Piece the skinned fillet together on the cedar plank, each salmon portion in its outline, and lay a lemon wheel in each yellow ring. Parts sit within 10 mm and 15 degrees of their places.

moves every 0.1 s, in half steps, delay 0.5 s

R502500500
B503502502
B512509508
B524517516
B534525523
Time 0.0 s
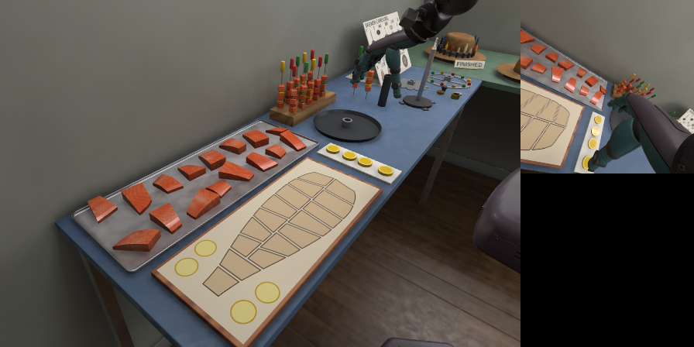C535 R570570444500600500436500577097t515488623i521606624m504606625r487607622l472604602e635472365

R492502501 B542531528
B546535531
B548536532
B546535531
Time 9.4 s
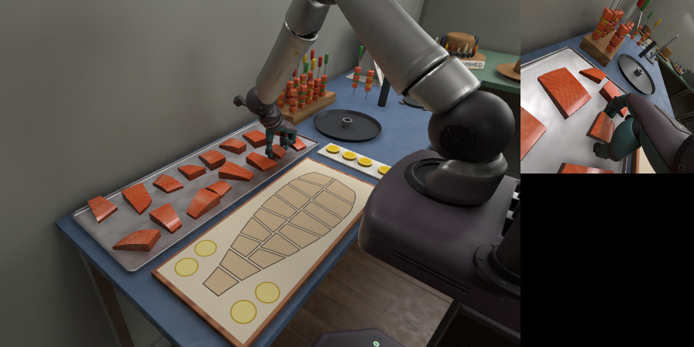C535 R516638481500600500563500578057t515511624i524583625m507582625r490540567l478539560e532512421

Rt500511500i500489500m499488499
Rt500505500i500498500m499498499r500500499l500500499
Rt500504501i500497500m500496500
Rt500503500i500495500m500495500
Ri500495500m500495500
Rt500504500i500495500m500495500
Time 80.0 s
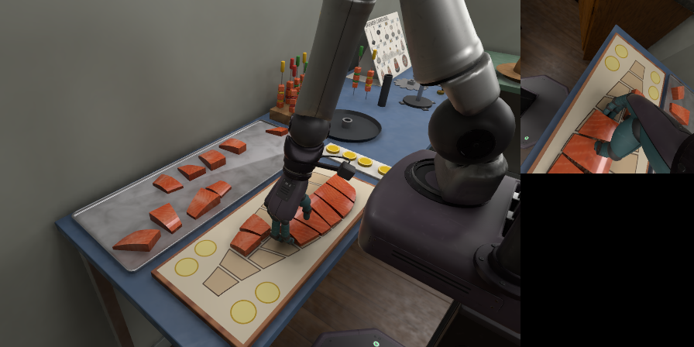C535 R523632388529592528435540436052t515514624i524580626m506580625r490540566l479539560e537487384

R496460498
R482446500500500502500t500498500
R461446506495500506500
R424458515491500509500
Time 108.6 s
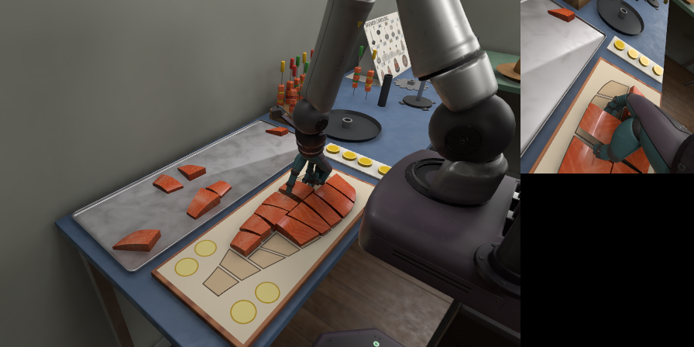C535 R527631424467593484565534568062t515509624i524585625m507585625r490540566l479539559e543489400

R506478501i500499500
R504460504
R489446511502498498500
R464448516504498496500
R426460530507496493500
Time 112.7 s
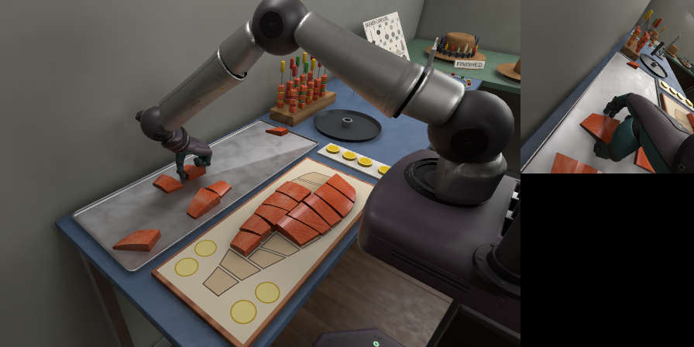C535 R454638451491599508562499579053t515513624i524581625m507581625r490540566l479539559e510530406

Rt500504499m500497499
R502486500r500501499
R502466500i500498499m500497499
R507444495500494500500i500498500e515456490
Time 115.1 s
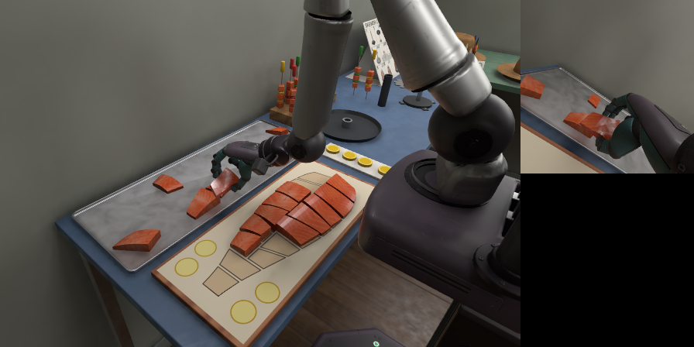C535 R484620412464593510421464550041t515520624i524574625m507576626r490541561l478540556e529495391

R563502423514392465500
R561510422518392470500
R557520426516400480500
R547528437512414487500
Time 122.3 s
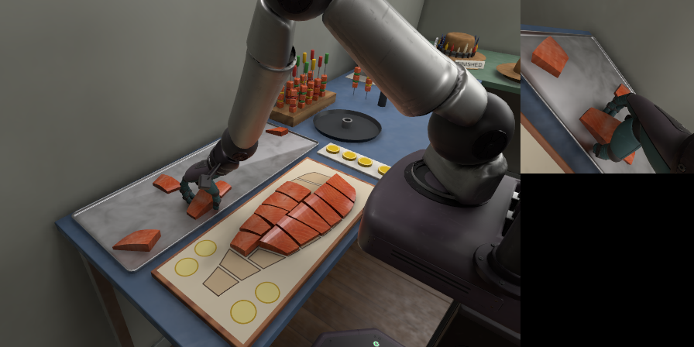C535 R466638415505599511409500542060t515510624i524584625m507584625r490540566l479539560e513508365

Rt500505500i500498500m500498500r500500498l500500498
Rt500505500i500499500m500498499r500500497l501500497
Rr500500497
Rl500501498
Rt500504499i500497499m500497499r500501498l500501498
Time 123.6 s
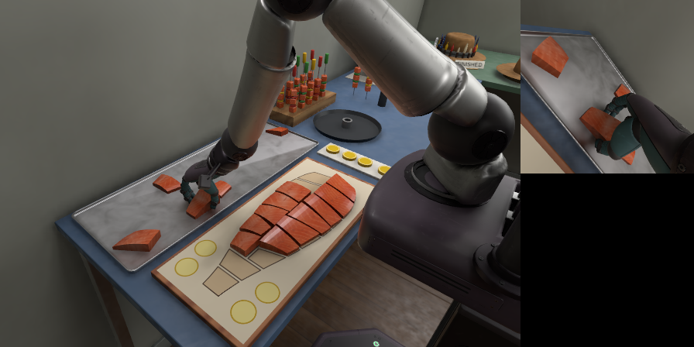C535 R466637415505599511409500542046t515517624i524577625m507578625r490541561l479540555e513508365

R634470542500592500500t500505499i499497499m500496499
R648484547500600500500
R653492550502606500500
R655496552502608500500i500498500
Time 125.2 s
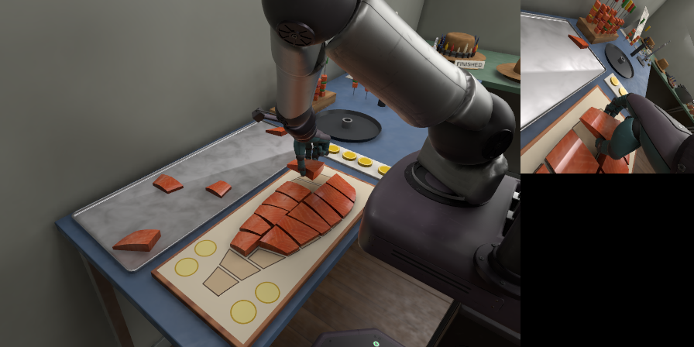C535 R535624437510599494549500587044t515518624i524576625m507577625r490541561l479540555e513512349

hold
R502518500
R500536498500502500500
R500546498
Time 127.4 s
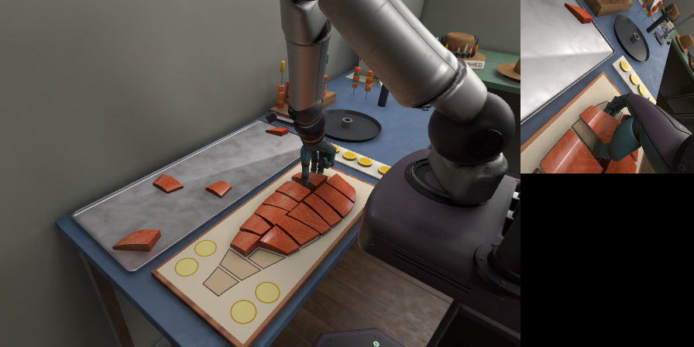C535 R537632437497596471551526582058t515511625i524583625m506583626r490540565l478539559e516504376

hold
R502500498
hold
hold
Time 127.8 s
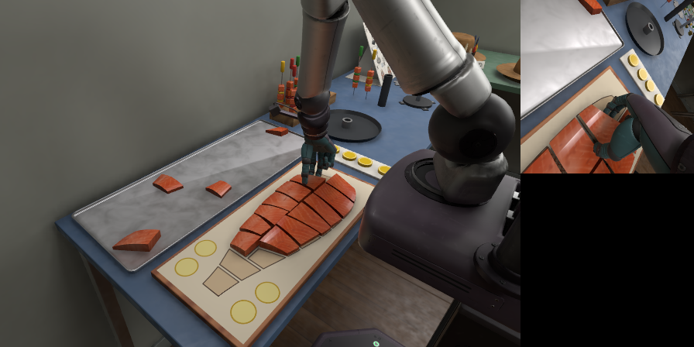C535 R536631433491592462547538580058t515511625i524583625m506583626r490540566l478539559e525496386

hold
R504478502
R503458508
R501444526504502498500
R494446552506504499500e514486483
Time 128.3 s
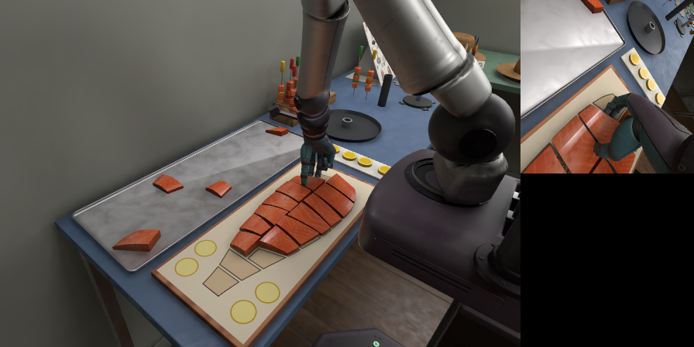C535 R535631433491592461547538580058t515511625i524583625m506583626r490540566l478539559e525496385

R486460591512508497500e491510505
R480476624517512496500e469534527
R477488646521514492500e451556543
R474494656523516493500e446568550
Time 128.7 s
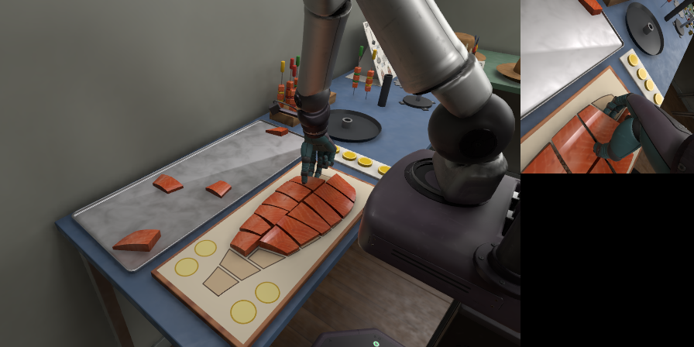C535 R535628433491592461547538580058t515511625i524583625m506583626r490540566l478539559e527494384

R474498660523516493500
R474498660523516493500
R474498660523514493500
R472498660523514493500
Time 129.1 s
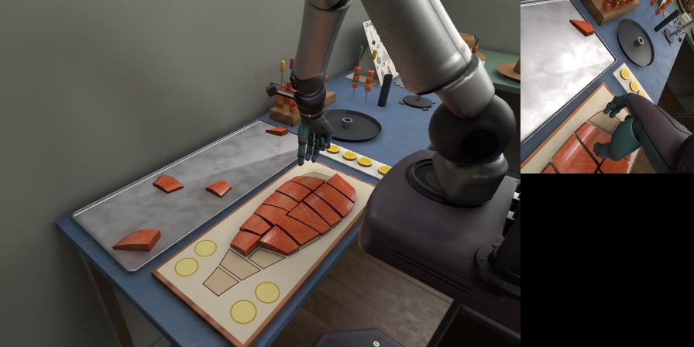C535 R533621446491594467550533580058t515511625i524583625m506583626r490540566l478539559e526495383

R472504660523514493500
R472510654521514490500
R477524634519512492500
R482534609515510494500
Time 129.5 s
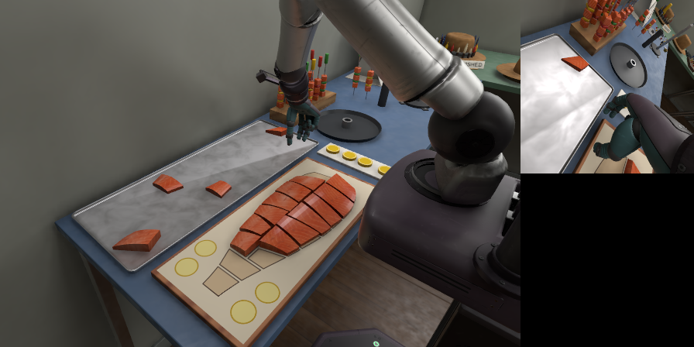C535 R528621473493598480559520578058t515511625i524583625m506583626r490540566l478539559e518507392

R488538571510506497500
R493534541
R498522518
R501510506502500500500
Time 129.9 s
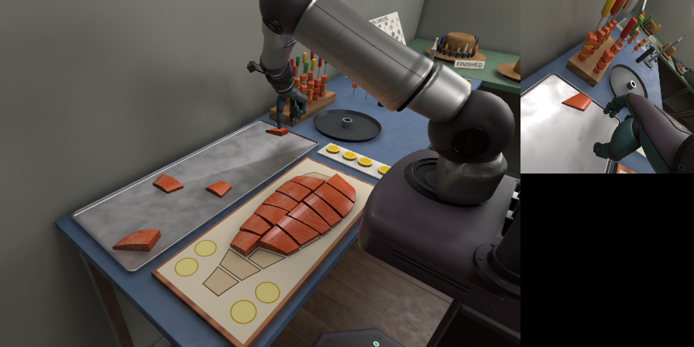C535 R523621500497600492566508575058t515511625i524583625m506583626r490540566l478539559e512523404

R502502500502500500500
hold
hold
hold
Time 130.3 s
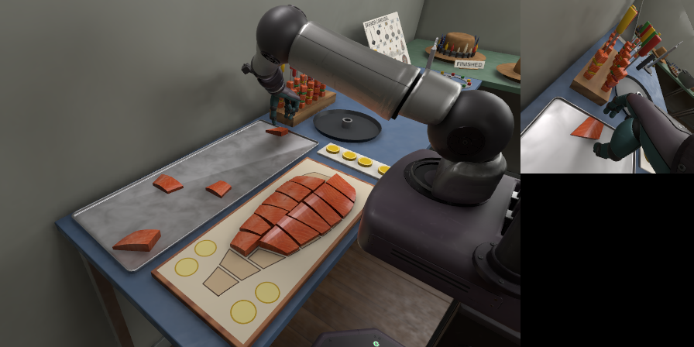C535 R521627515500600499569501572058t515511625i524583625m506583626r490540566l478539559e511537413

R502522500t500503500i500498500m500498500
R502542498t500508499i500496500m500496499r500501499l501500499
R502554498t500503500i500499500m500499500r500501500l501500500
R502548498t500506499i500497500m500497499r500500499l500500499
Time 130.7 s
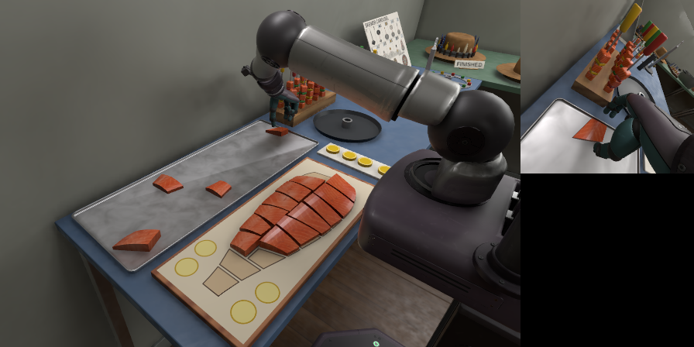C535 R520629516500600500569500572058t515511625i524583625m506583626r490540566l478539559e511538414

R502530498t500497500i500500501m501500500r500500501l500500501
Ri500500501
R500508498i500501500
Rm500500501
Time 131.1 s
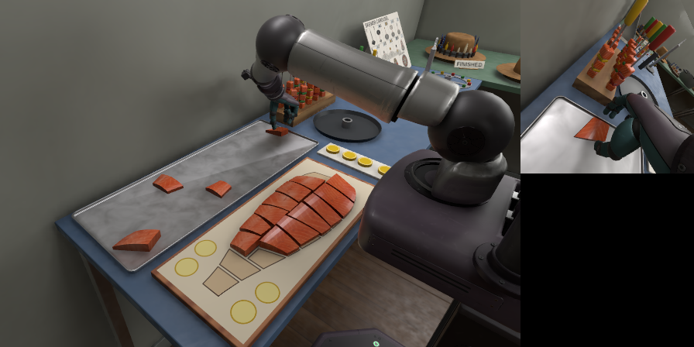C535 R521633516500600500569500572050t515516624i524580625m506581625r490540565l479539559e511540415

hold
hold
Rt500510500m500499500
Rt500504500i500498500m500497499r500500499l500500499
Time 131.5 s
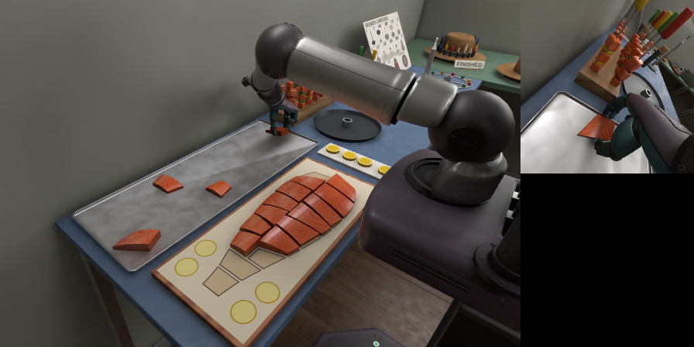C535 R521637516500600500569500572052t515514624i524581626m507581625r490540566l479539560e511544416

Rr500500497l500500498
Rt500501500i500496500m500496500l500500497
Rt500501500r500500497
Rl500500498
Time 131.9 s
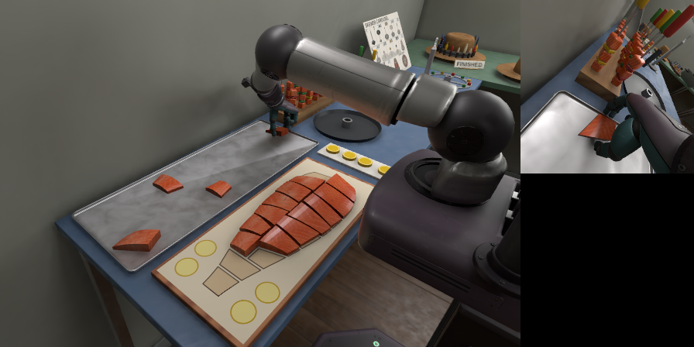C535 R521638516500600500569500572054t515514624i524582626m507582626r490540566l479539560e511545416

Rt500501500
Rm499496499
hold
hold
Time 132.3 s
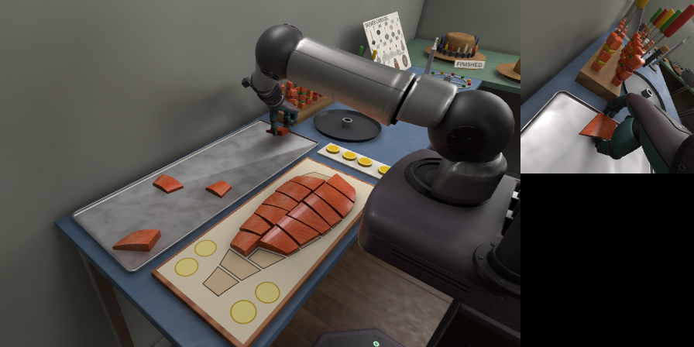C535 R521638516500600500569500572049t515519624i524581626m507582626r490540563l479540557e511545416

Ri499496500
hold
Rt500501500
hold
hold
hold
Rm500496500
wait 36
R498498496
R498486496
R500466496
R499446490500496500500t500501499m500496499
R498432480500488500500t500502499i500497499m500497499
R495430453500470500500t500502500m500498500
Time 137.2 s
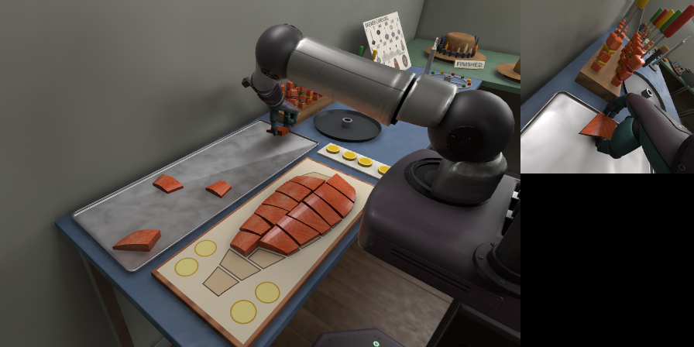C535 R521638516500600500569500572047t515520624i524580626m506581626r490540562l478540556e511545416

R492438414500446500500t500502501i500495500m500496500r500500504l500500504
R486456376500424500500t500502501m500496501
R483474349500408500500t500502500i500496500m500495500
R480488337500400498500i500499500m500499500
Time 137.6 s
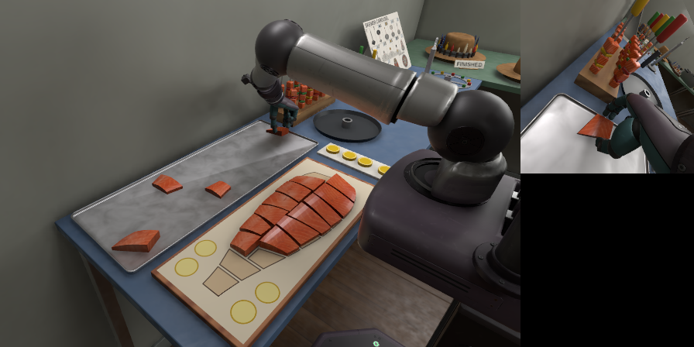C535 R520634515500600500569500572043t515520624i523577626m506578625r490540562l478540556e511541415

R479496333500398498500t500504499i500499500m500499499r500500499l501500498
R479500333500396500500t500501500m500499500r499500500l501500499
R477498332500396500500t500502500i500499500m500498500r500500498l500500498
R477496332500396502500i500499500m500498500r500500498l500500498
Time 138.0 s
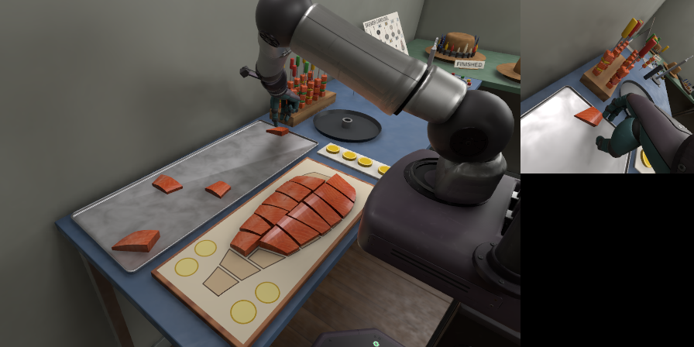C535 R519624504500600500548500588036t515522624i523572625m506574625r491540565l478539559e512524404

R477496332500394502500t500499500m500499500r500500501l500500501
R477498332500396502500e584454520
R479498333498396502500e565468515
R479500333498396502500e549478510
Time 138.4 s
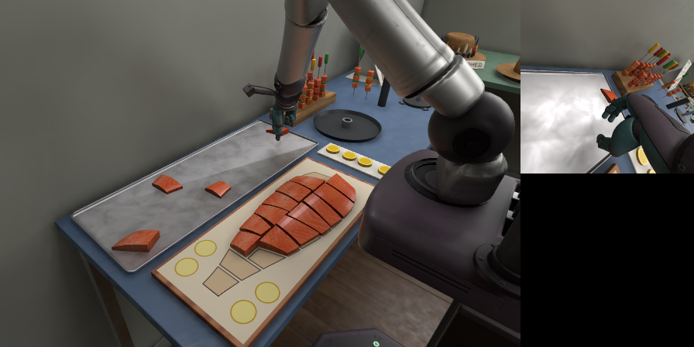C535 R516623477501600500493500600031t515525624i523571625m506571625r490540565l479539559e525501396

R481502333498396500500
R481502335498396500500
R481502335498396500500
R481502335496396500500
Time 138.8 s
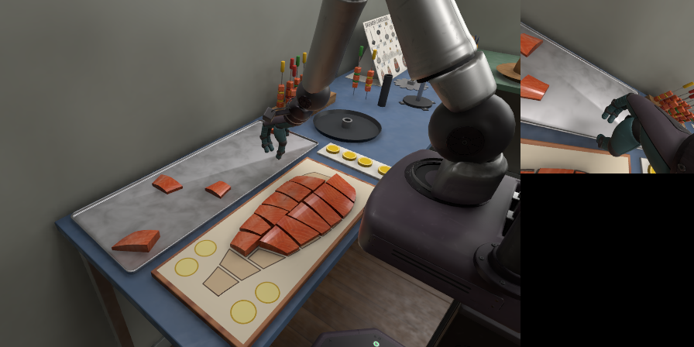C535 R512622449501600501437500578030t515525624i523570625m506570625r490540565l479539559e541489399

R481502335496396500500
R482502337498398500500
R482502341498400500500
R482506355498408498500
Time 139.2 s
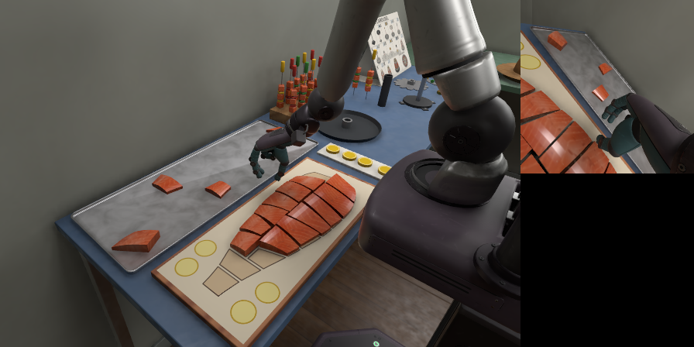C535 R508622421500600502404500529031t515524624i523570625m506570625r490540566l479540559e548485399

R484512377500422498500
R488520410500442498500
R495524441500462500500
R498520468498478500500
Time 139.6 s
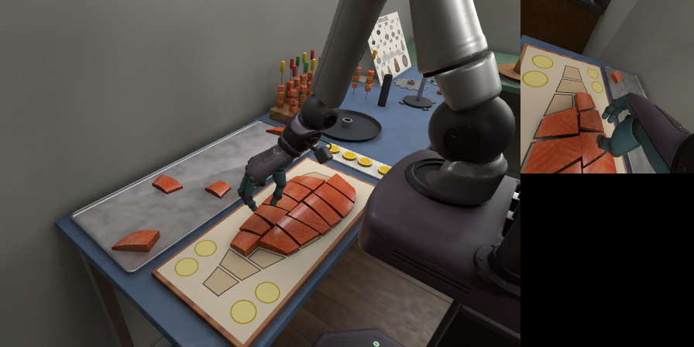C535 R504622393500600501405500469031t515524624i523570625m506570625r490540566l479540559e548485398

hold
hold
R502502500
hold
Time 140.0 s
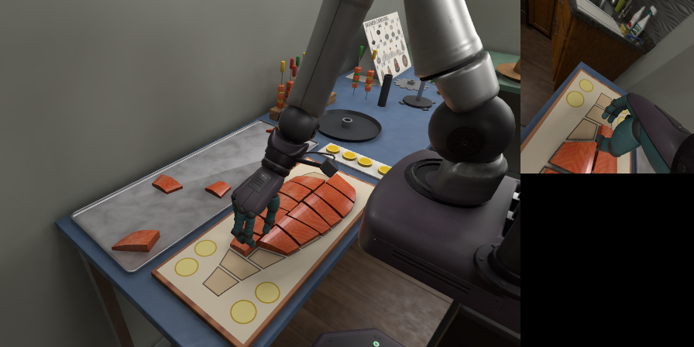C535 R501624371500600501430501429031t515524624i523570625m506570625r490540566l479540559e542487396

hold
R502486502t500493500i500506500m500506500
R502474500t500491500i500509500m500509500
R504474500t500492500
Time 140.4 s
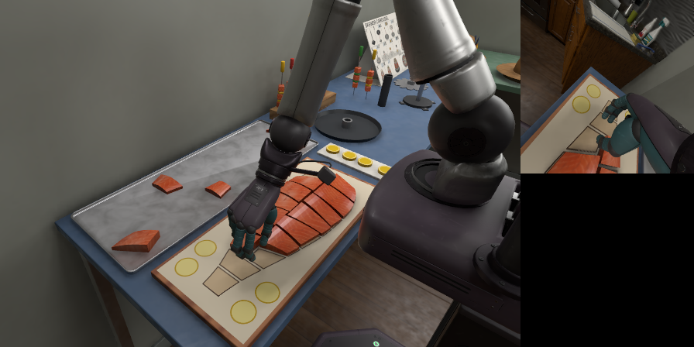C535 R501626367501600500437500422031t515524624i523570625m506570625r490540566l479540559e538490397

hold
hold
hold
hold
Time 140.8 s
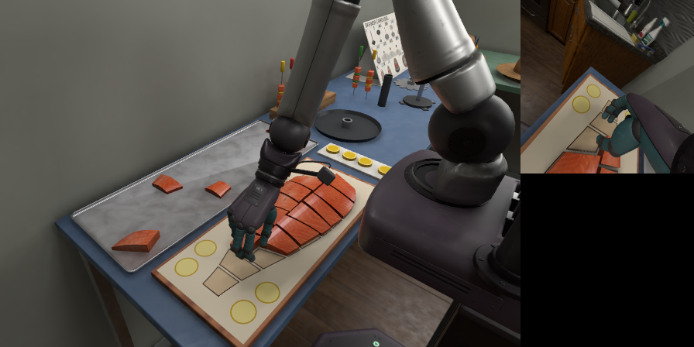C535 R501626367501600500437500422034t515523624i523571625m506571625r490540566l479540559e538490397

R505486513500508502500t500498500i500501500m500501500
R506472533500520502500
R514468570498544504500m500501500
R520472607495566507500
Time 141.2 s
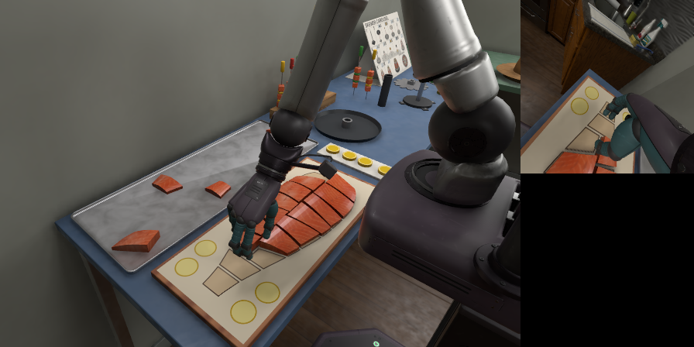C535 R501623367501600500437500422049t515515624i523579625m506579625r490540566l479540559e541488395

R524484640490586515500e543490529
R528492658489598523500
R531498665490604531500
R533500669494606536500
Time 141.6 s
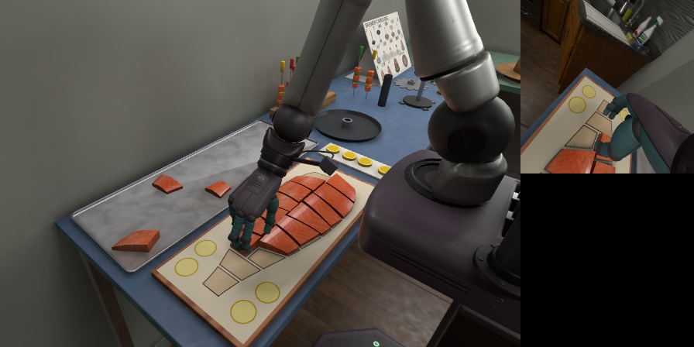C535 R501621370500600500432500427051t515514624i523579625m506580625r490540566l479540559e543486394

R533500671502606536500
R533500671506606533500
R533500667511606525500
R531500665512606519500
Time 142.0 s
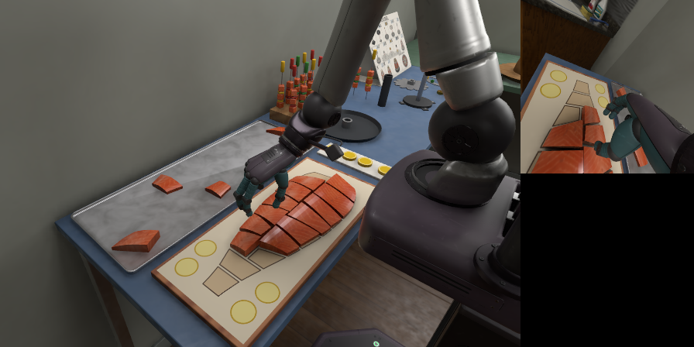C535 R504618392490599496406489467052t515514624i523579625m506580625r490540566l479540559e551484398

R527500664509606509500
R523500666502608500500
R520498663493606495500
R518498657485602492500
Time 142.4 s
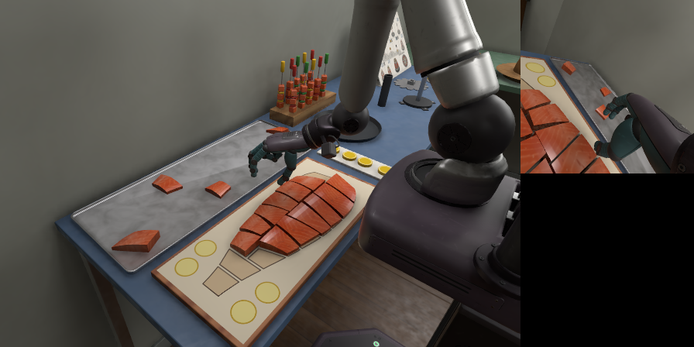C535 R508618421471595507408470526052t515513624i523580625m506580625r490540566l479540559e551489409

R513496632481588494500e449504452
R508496608478572496500e432514444
R504496589480560498500e411528433
R505500581480554498500e385554418
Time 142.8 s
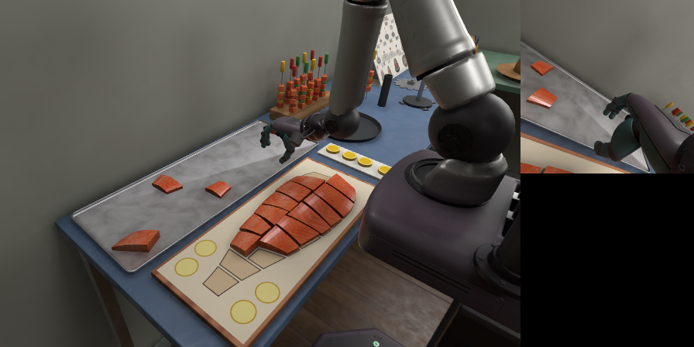C535 R513618450478594528441465572052t515513624i523580625m506580625r490540566l479540559e546493412

R504504567484544498500e364582406
R496498552488532501500
R497500542492524503500
R492490537496520504500e359690381
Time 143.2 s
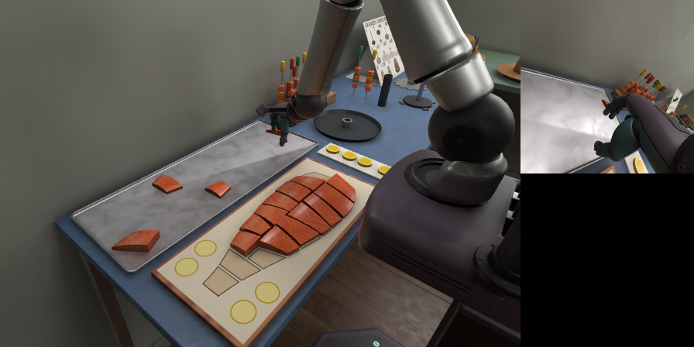C535 R517618472496597524482476595052t515513624i523580625m506580625r490540566l479540559e540493405

R490488535498518504500e393680411
R490484535498518502500e433640448
R498488534496520502500
R506496535494522501500
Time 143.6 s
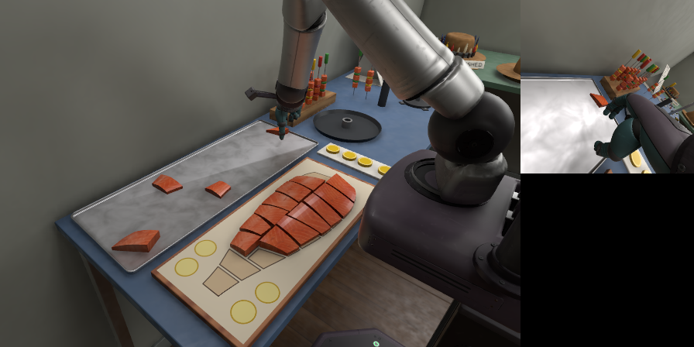C535 R519620483502599514507486599052t515513624i523580625m506580625r490540566l479540559e520504392

R510500535494522501500
R509502541492524501500
R514508574489544505500
R518518609487566507500
